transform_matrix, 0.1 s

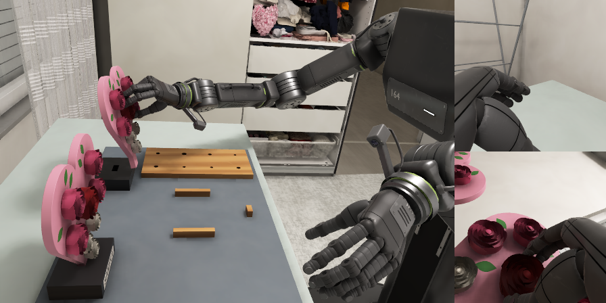R 722 -114 205, 90 20 -38, 19 60 77, 41, tips 15 11 105, 20 64 105, 4 65 105, -8 36 47, -18 35 42. L 484 360 211, 77 -15 -62, -38 -88 -27, 81, tips 13 10 103, 18 -89 104, 3 -90 105, -11 -90 102, -24 -88 86. Base. Camera 653 646 480, -18 -88 -44, -98 16 8
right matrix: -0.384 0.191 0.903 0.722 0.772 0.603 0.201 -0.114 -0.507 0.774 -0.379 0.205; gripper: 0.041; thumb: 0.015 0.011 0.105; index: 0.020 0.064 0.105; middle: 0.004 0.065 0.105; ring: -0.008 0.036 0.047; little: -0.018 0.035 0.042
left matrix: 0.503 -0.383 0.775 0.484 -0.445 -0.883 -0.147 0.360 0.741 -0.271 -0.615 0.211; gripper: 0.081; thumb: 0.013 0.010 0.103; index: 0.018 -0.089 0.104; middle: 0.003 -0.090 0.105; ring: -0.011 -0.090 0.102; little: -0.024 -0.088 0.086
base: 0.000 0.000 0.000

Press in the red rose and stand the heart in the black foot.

right matrix: -0.282 0.060 0.957 0.733 0.764 0.618 0.186 -0.131 -0.581 0.784 -0.221 0.201; gripper: 0.026; thumb: 0.017 0.052 0.090; index: 0.018 0.045 0.100; middle: 0.005 0.046 0.099
left matrix: 0.503 -0.383 0.775 0.484 -0.446 -0.883 -0.147 0.360 0.741 -0.272 -0.615 0.211
